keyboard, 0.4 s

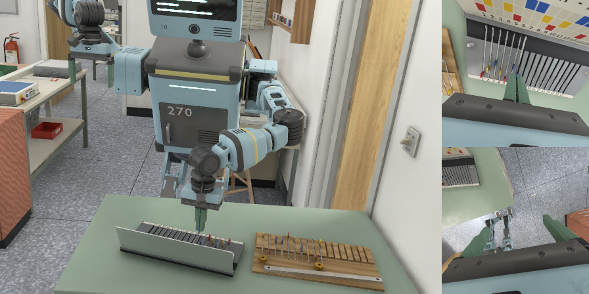R -387 307 1321, 0 100 0, -99 0 10, 110. L -8 653 1068, 1 100 0, -97 1 25, 2. Base. Camera 1477, 3 35 94, 100 -8 0

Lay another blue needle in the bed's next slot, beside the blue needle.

L> a6 f18 s1 x1
